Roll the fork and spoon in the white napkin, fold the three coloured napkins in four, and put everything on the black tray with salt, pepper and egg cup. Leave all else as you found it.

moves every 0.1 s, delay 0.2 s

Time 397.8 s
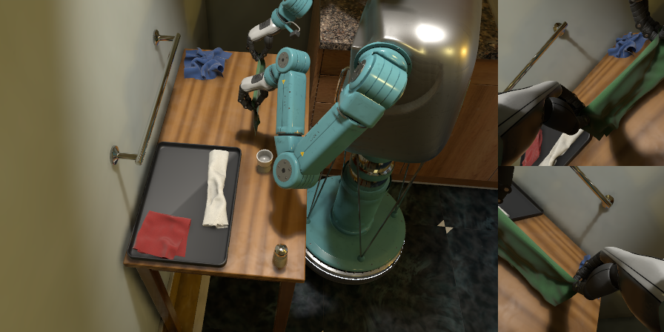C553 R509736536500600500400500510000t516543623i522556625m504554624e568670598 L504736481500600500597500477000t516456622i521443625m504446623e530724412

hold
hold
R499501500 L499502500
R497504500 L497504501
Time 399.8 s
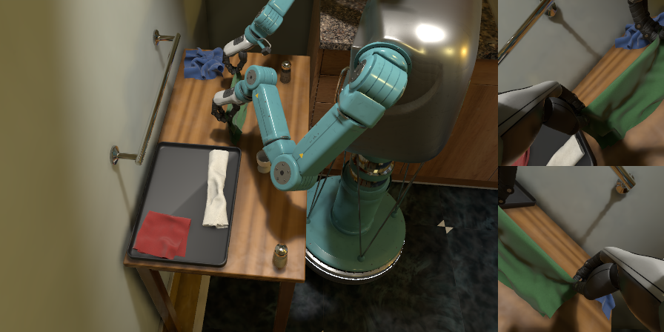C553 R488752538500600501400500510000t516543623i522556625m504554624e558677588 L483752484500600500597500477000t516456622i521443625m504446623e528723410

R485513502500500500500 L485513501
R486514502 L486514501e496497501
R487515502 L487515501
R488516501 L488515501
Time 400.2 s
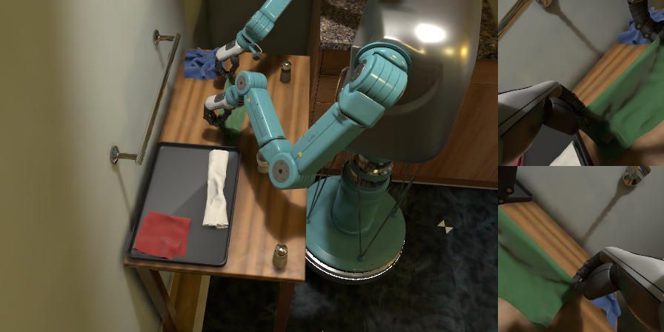C553 R482758539501600501400501510000t516543623i522556625m504554624e555680584 L476758484500600500597500477000t516456622i521443625m504446623e527722411

R490517501 L490516501
R491516501 L490516501
R493516500 L492515501
R494514501e496505491 L495513500
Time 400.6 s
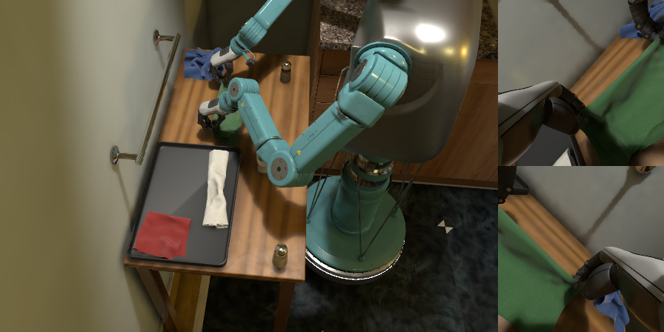C553 R477765539501600500400501510000t516543623i522556625m504554624e553684579 L471764485500600500597500477000t516456622i521443625m504446623e526722412

R496511500 L497509500
R497506501 L498506500
R499503500
hold
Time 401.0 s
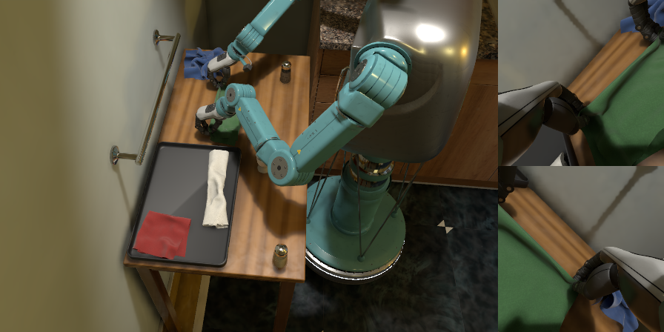C553 R475770539500600500400500510000t516543623i522556625m504554624e551687575 L469769485500600500597500477000t516456622i521443625m504446623e527722413

hold
R500500500500500501500m501496499 L500500500500500501500t501489496
R499500500500500503500t501509496i499491496m501498499 L499500500501500502500t501490497i499510497
R498499500500500504500t500499500i499498499m500502501 L499500500501500504500t500495498i499507497m500500501
R498499500500500505500t499493501i499502500m500504501 L498500500501500505500t499504500i499501499m500496501
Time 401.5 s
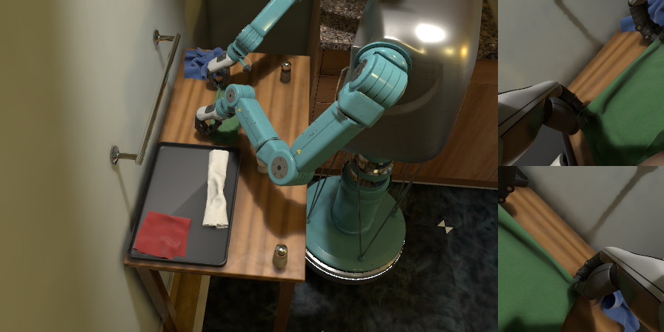C553 R475770539500600501400500510000t516543623i522556625m504554624e551687575 L469769485499600500597501477000t516456622i521443625m504446623e527722413

R497499501500500506500t499489501i500506500m500508501 L498500501501500506500t499511502i500496500m500493502
R497500501500500506500t499490502i500505501m500505501 L497499501502500506500i500497501
R497499500500500506500t500492501i500506500m500506500 L497500501502501505500t500511502i500493501m500494501
R497499500500500505500t500497500i500503500m500503500 L496500500501500504500t500505501i500497501m500497500
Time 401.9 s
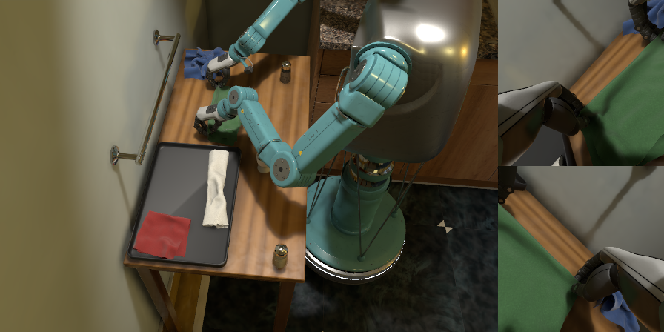C553 R473770540492600501401492510009t515536624i521559625m504560625e553690576 L468769485491600502597509477006t515462623i521442625m504441625e529723412

R496500500t500498500 L495501501t500504500i500497500m500497500
R495501501i500502500 L493500502500500501500
R495500500i500501500 L492500502t500501500
R495500500t500499500i500501500m500501500 L492500501i500499500
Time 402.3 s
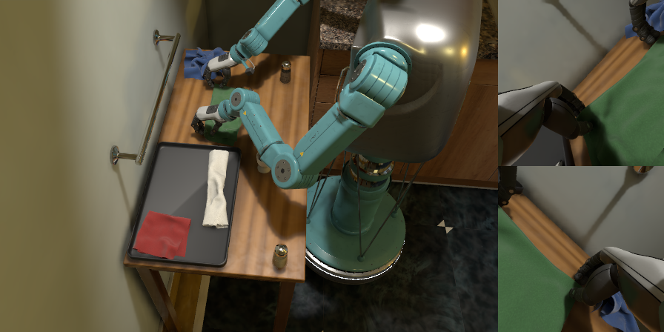C553 R472770540486599501401486510017t515531624i521563625m504563625e554691576 L466769485487599503596514477017t515469624i521437626m504437625e529724412

R495500501 L493500502
R495500501t500499500i500501500m500501500 L493500502t500501500i500499500m500499500
R496498501500499500500 L494499502500501499500
R498495501500499499500t500498500i500502500m500502500 L496495502500502499500t500503500i500498500m500497500
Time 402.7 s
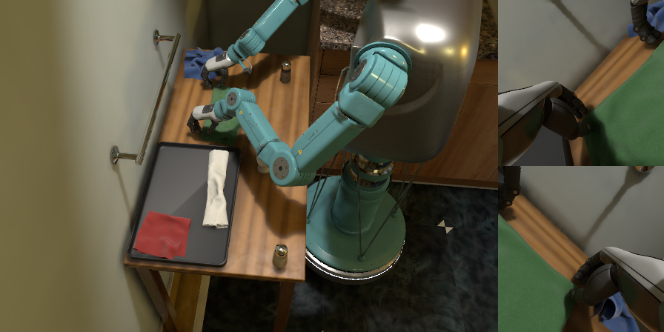C553 R470770540486599501401486510019t515530624i521564625m504564625e553691575 L463769486487599503596514477019t515470624i521436625m504436625e528723414

R501490502500498498500 L500490502499504498500i500498500m500498500
R503486503500497496500t500497500i500502500m500503500 L503486503499507497500i500497500m500498500
R504484504500497496500 L505485504499509496500t500502500i500497500m500498500
R505485505500497496500i500502500e498481510 L506486504499509496500t500502500m500498500
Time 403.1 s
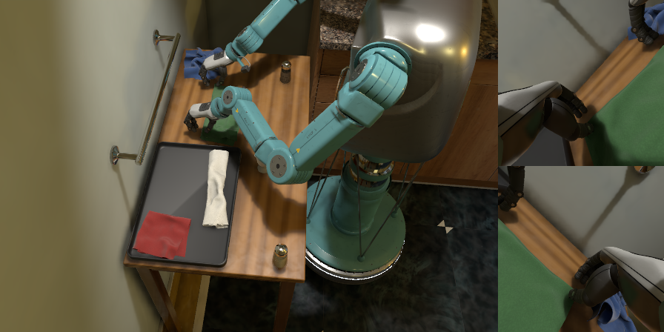C553 R469768540488599500401488508023t515528624i521566625m504566625e553689575 L462767487488599503596512474023t515473624i521434625m504434625e526722414

R506486506500496496500 L508488504498511497500t500503500i500498500m500497500e489491493
R507488508500495497500t500499500i500502500m500501500 L509490506498514497500i500498500
R508489508500495498500i500501500 L509491506499515498500t500503500i500498500m500498500
R508490508500495498500t500498500i500501500m500502500 L509492507499515498500i500498500m500498500
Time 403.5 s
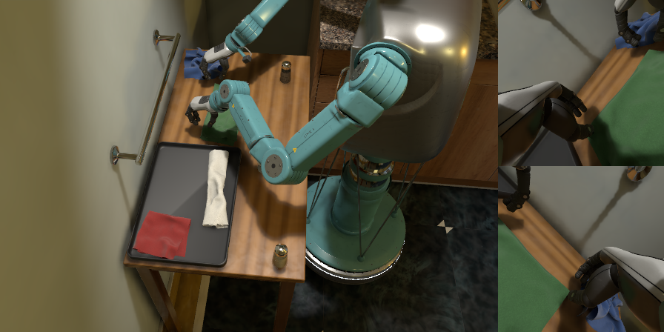C553 R471761542493600500400493503026t515526624i521568625m504568625e552682579 L465762489494600502592507461028t515475624i521431625m504431625e522719412

R507490508500496497500m500501500 L509492507499515498500t500503500i500498500m500498500
R507490509500496497500i500501500m500501500 L509492507499516498500i500498500m500498500
R508490508500495498500 L510492507499516498500t500503500i500497500m500498500
R508489508500495498500t501499500i500501500m500501500 L509492507499515498500m500498500
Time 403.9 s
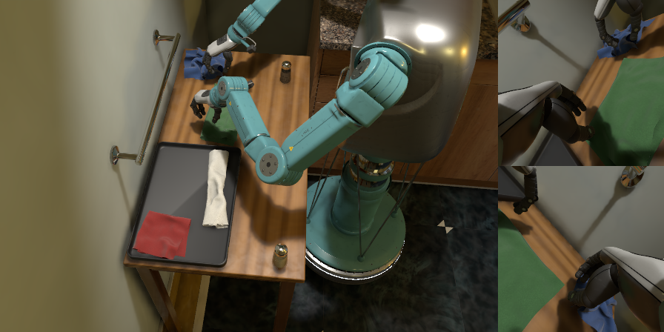C553 R474757546496600500400496496029t515525624i521569625m504569625e554677584 L468758492497600501581503441034t515477624i521429625m504429626e519715409

R506492506500496498500 L507494506499512498500m500498500
R504494506 L505496504500509499500
R502497503500499499500 L503498502500505499500
hold
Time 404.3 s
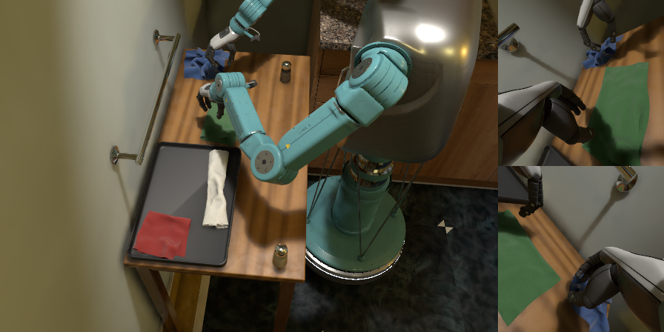C553 R478753549499600500401499490031t515524624i521570625m504570625e556672588 L472755494499600500567501426039t515480624i521426625m504426626e516712409

hold
hold
L500501501500502500500t500501500i500499500
L501502502500504500500t500502500m500499500
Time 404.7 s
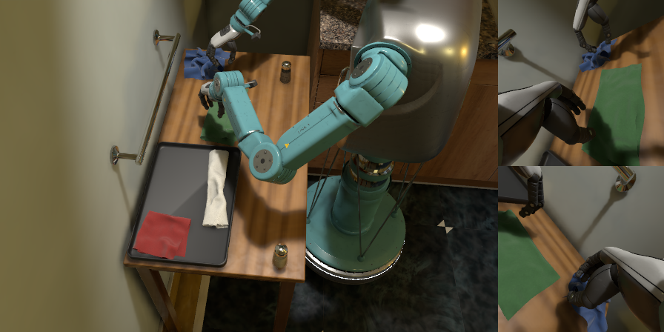C553 R478752550500600500401500489031t515524624i521570625m504570625e557671588 L473754495500600500563500423039t515480624i521426625m504426626e515712408

L503503505500508500500i500499500
L504504507501512500500i500498500m500498500
L504506509501516500500
L505507509500518500500t501502500i500498500m500498500
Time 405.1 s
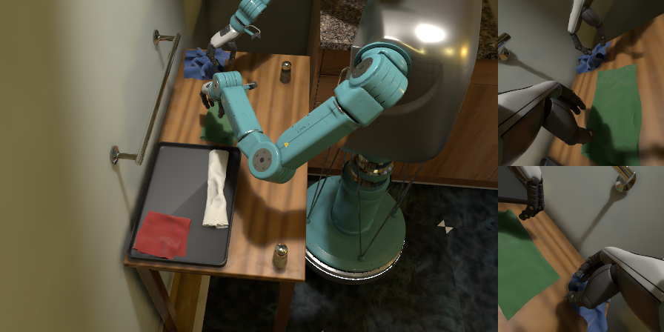C553 R478752550500600500401500489031t515524624i521570625m504570625e557671588 L474755496500600500557500418042t515482624i521425625m504425626e514711409

L505507510500519500500
L506507511501519500500t500503500i500498500m500498500
L506506511501519500500t500502500
L506507510501519500500t500502500i500498500m500498500
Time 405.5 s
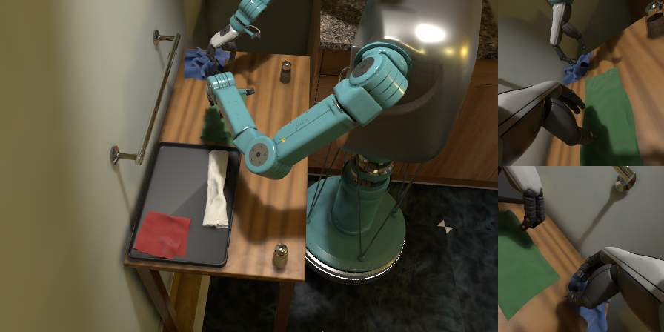C553 R478752550500600500401500489031t515524624i521570625m504570625e557671588 L476758500500600500533500406045t515483624i521423625m504423626e512709411

L505507510500519500500
L505507510500519500500t500502500i500498500m500498500
L505508510500517500500
L505509509501515500500
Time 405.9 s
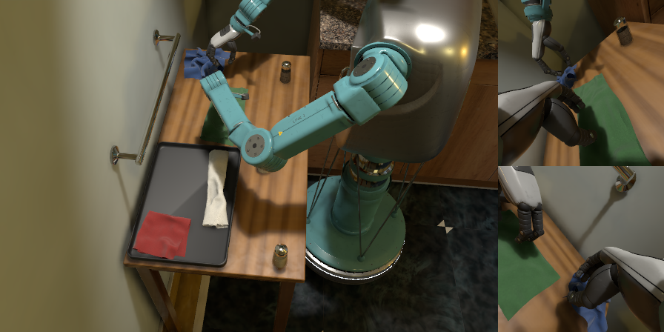C553 R478752550500600500401500489031t515524624i521570625m504570625e557671588 L478761505500600501506501400049t515485624i521421625m504421626e510708416

L504511508501511500500
L503512506500507500500
L502512505
L501511504
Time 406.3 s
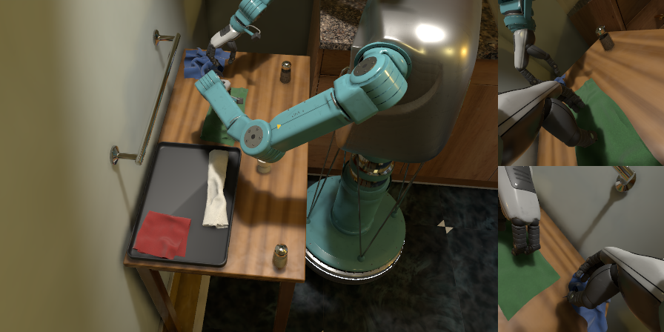C553 R478752550500600500401500489031t515524624i521570625m504570625e557671588 L480765508501600502487502401052t515486624i521420625m504420626e509708422

L501509502
L501506501
hold
hold
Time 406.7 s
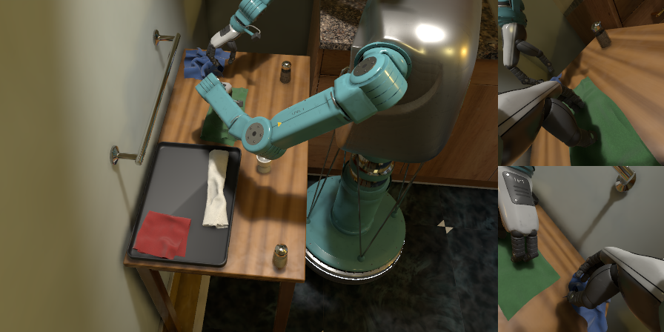C553 R478752550500600500401500489031t515524624i521570625m504570625e557671588 L481769510501600502485502401052t515486624i521420625m504420626e510709426

hold
L500502500
L500507500
L500508501
L500507500
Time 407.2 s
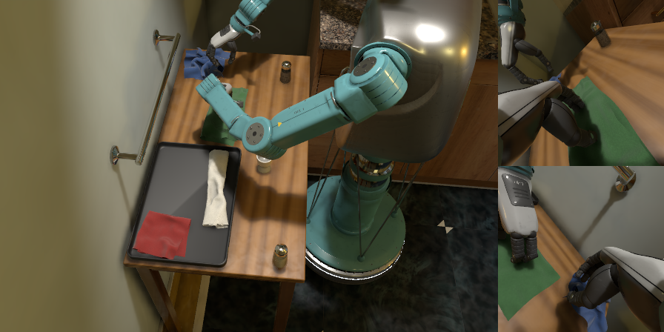C553 R478752550500600500401500489031t515524624i521570625m504570625e557671588 L481770510501600502486502401052t515486624i521420625m504420626e511709426

hold
hold
L500505499
R500500500
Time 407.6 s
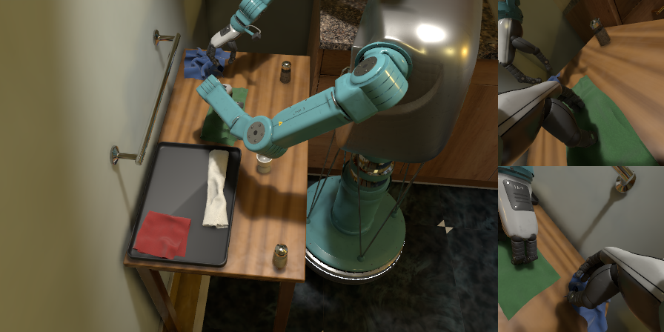C553 R478752550500600500401500489031t515524624i521570625m504570625e557671588 L481771510500600501486502401052t515487624i521420625m504420625e511709427

L500504499t500497500i500502500m500501500
Lt500493500i500504500m500502500
Lt500490499i500506499m500503499
hold
Lt500490499i500505499m500504499
L501503500t500494500i500503500m500503500
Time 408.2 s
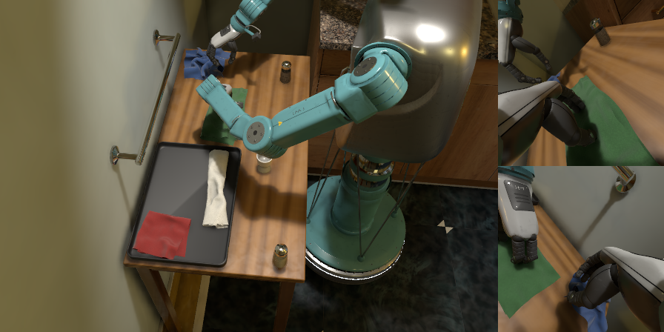C553 R478752550500600500401500489031t515524624i521570625m504570625e557671589 L481771510500600501486501401045t515483624i521424625m504422625e511709427

Lt501494500i500503500m500504500
hold
L501504499i500502500m500503500
Lt500499500
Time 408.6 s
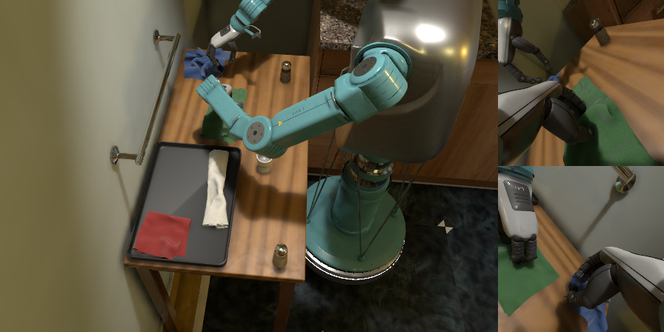C553 R478752550500600500401500489031t515524624i521570625m504570625e557671589 L481771510500600501486501401034t515477623i521428625m504426624e511709427

Lt500498500
Lm500501500
Lt501495500i500503500m500502500
L500504500i500504500
Lt501495500m500502500
Lm500502500
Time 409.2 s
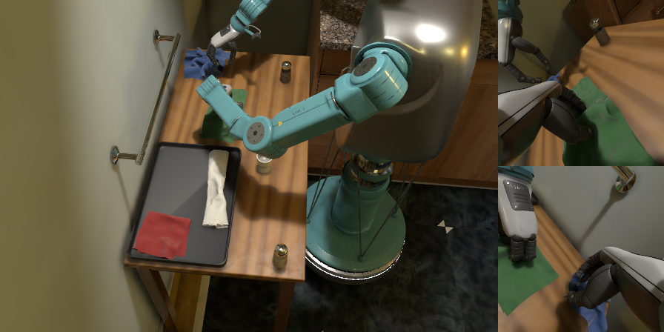C553 R478752550500600500401500489031t515524624i521570625m504570625e557671589 L481771510500600501486501401029t515474623i521431625m504429624e511709427

Lt500499500
hold
Lt500501500i500499500
Lt500502501m500500501
hold
Lt500502501i500499501
hold
Li500498500
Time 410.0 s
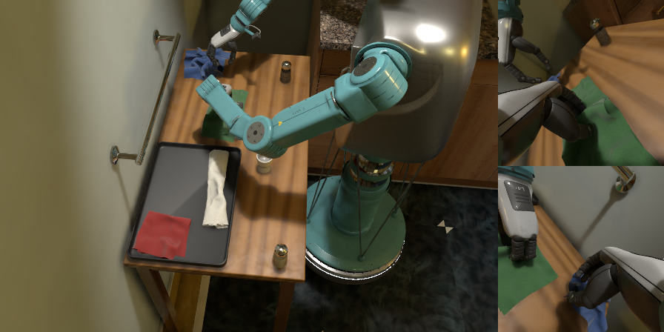C553 R478752550500600500401500489031t515524624i521570625m504570625e557671589 L481771510500600502486502401025t515473624i521432625m504432625e511709427

Lt500502501i500499500
hold
Lt500498500i500503500m500501500
Lt500493498i500506499m500503499
L501504499t501491498i500507499m500504499
Lt501490498i500506499
Lt501492498i500506498m500503499
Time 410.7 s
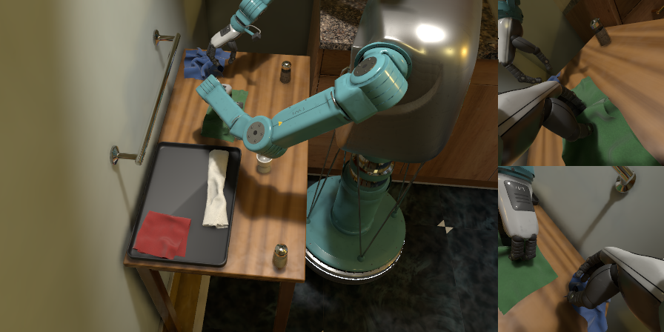C553 R478752550500600500401500489031t515524624i521570625m504570625e557671589 L481771510500600502486502401020t515470623i521435625m504433625e511709427

Lt500493498i500506498m500503499
L500504499i500504499m500503500
Lt500498500
Lt500500501i500500501
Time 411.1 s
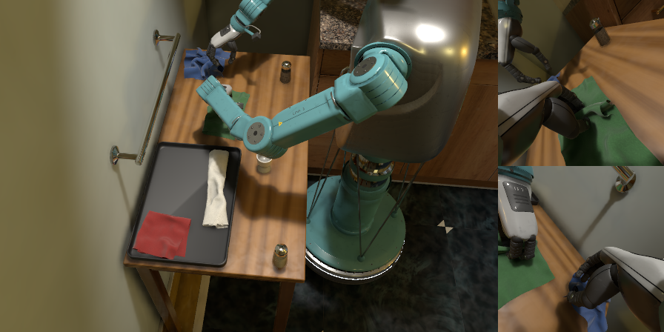C553 R478752550500600500401500489031t515524624i521570625m504570625e557671589 L481772510501600502485502401005t516460621i521442623m504438623e511709427

L500504498t500501501
L500505498t500503501i500499501m500500501
Lt500504501i500498501
hold
Lt500501501i500499501
L500505498t500493498i500503499m500502500
L500504498t501485495i499509497m500505499
Lt502482493i499511496m500507498
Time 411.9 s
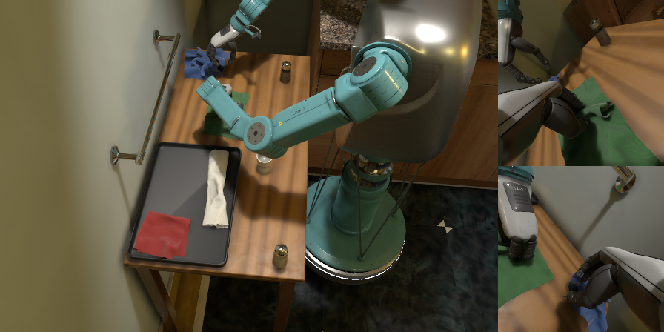C553 R478752550500600500401500489031t515524624i521570625m504570625e557671589 L481772510501600503485503401004t516461622i521444623m504440624e511710427

Li499511496
L500505498t502483493i500512496
Lm500505498
Lt502482492i499513495
L500505498m501506498
hold
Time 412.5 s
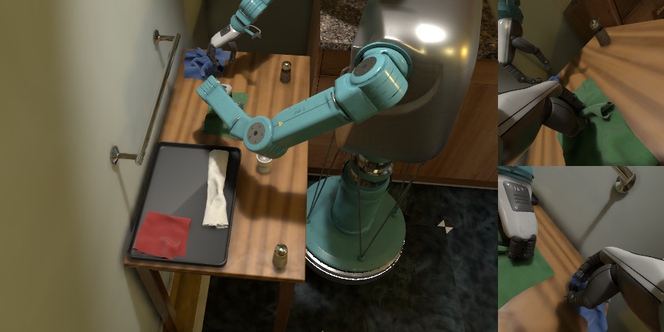C553 R478752550500600500401500489031t515524624i521570625m504570625e557671589 L481772510501600502486503401000t516459622i522444624m504443623e511710427

hold
Lt502481492i500514495
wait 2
L500503498m500506498
L500500498t502480491i499514494
L500495498
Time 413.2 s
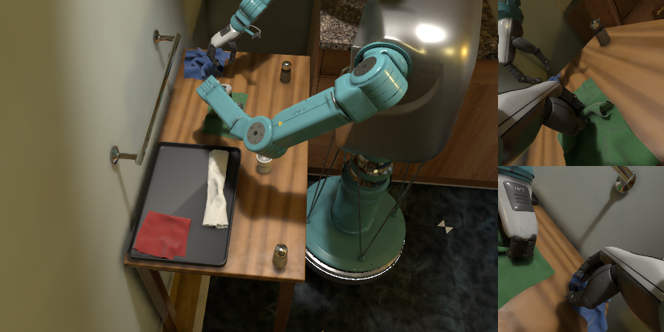C553 R478752550500600500401500489031t515524624i521570625m504570625e557671589 L481772510501600502486503401000t516459622i521444624m505444624e511709427

L500489499499500501500
L500483500i499515494
L500480500499500500500
L499479500499500500500m500506497
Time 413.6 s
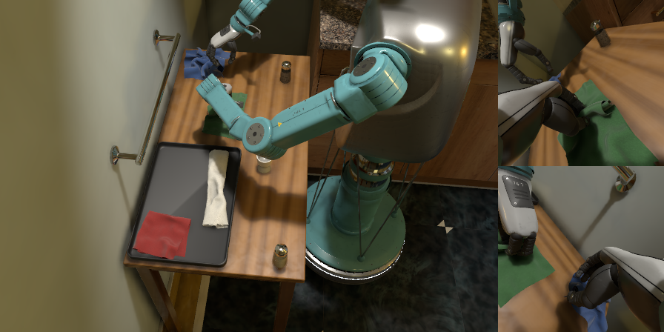C553 R478752550500600500401500489031t515524624i521570625m504570625e557671589 L481769510500600501486501401000t516459622i521444624m505445624e511709426

L499479499t502479491
L501479498499500500500
L502479497
L503478496500499500500
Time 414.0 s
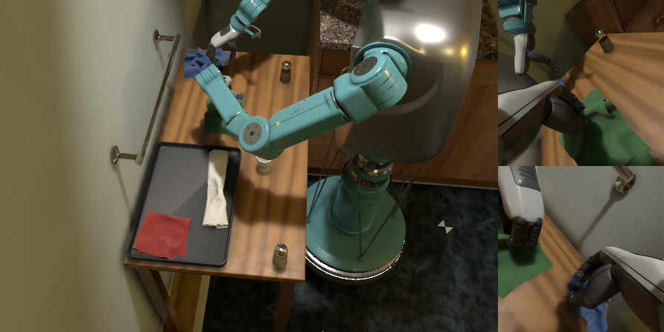C553 R478752550500600500401500489031t515524624i521570625m504570625e557671589 L481761510500600500486500401000t516459623i521445625m505445624e508706424

L504478493500498500500
L505478491500497500500m500507498
L505479490500497499500
L506479490500497499500
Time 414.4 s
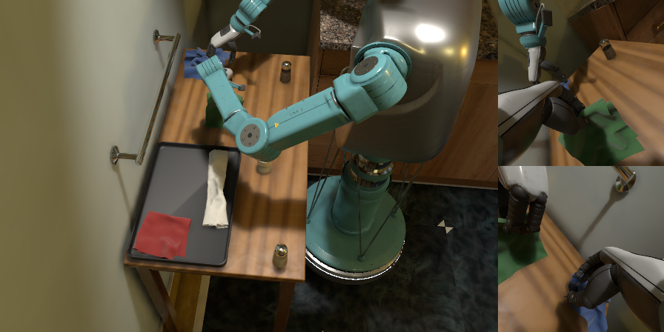C553 R478752550500600500401500489031t515524624i521570625m504570625e557671589 L482752508499600500487500401000t516459623i521444625m505445624e507704420

L506478490499497500500t502478491i499516494m500507497
L506480491
L505483493500498500500t502478490i499516493
L503488495t502477490i499517493
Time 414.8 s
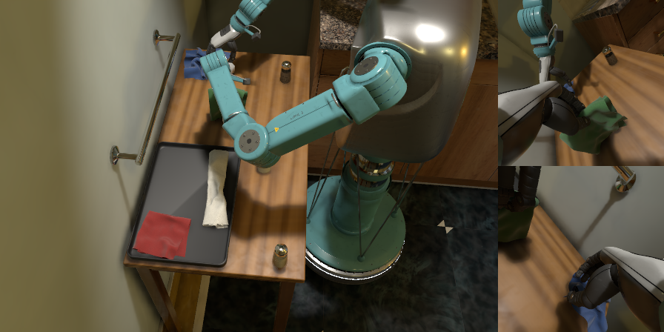C553 R478752550500600500401500489031t515524624i521570625m504570625e557671589 L484743503499600499492499400000t516459623i521444625m504445625e506702414

L502493496500499499500m501508497
L501497498
Lm501508496
Lt501476489
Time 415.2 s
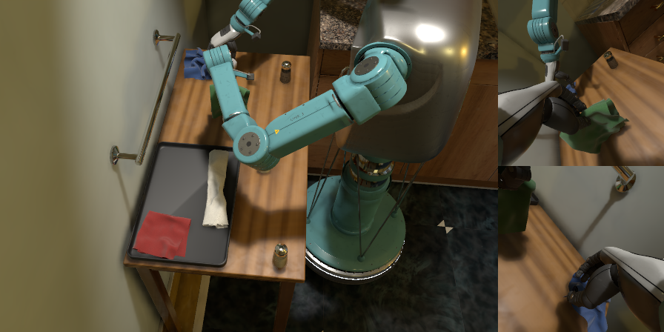C553 R478752550500600500401500489031t515524624i521570625m504570625e557671589 L486737501500600499494499400000t517460624i524445625m504445625e505700411

Lm500508496
hold
hold
hold
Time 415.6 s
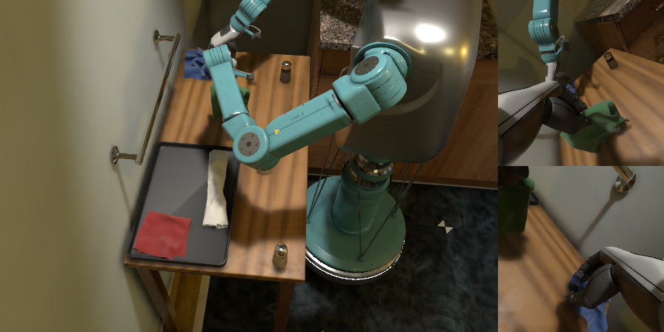C553 R478752550500600500401500489031t515524624i521570625m504570625e557671589 L486737501500600499494499400000t517460624i524446625m504446625e505700411

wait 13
L500499497500498500500
L500499492500496500500
L499499485500492500500
L499498479500488500500
L500498473500485500500
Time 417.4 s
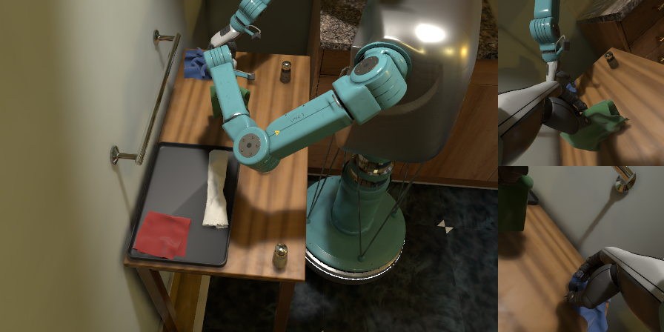C553 R478752550500600500401500489031t515524624i521570625m504570625e557671589 L486737499500600499496499400000t517460624i524446625m504446625e506700409

L500498469500484500500e510495466
L499498468500483500500
L499497468500482500500
L500498468500482500500
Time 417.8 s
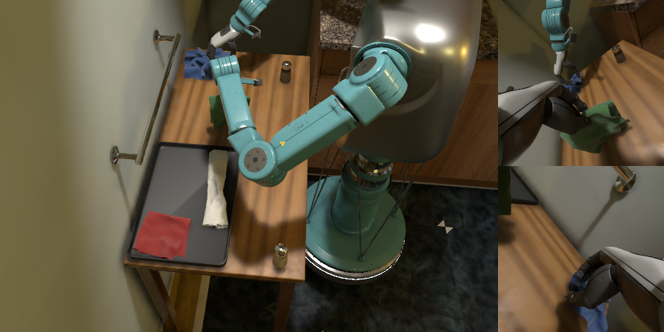C553 R478752550500600500401500489031t515524624i521570625m504570625e557671589 L486736489500600500516500401000t517460624i524446625m504446625e509700398

L499498467500483500500
L499498467500483500500
L499497468500483500500
L499498469500482500500
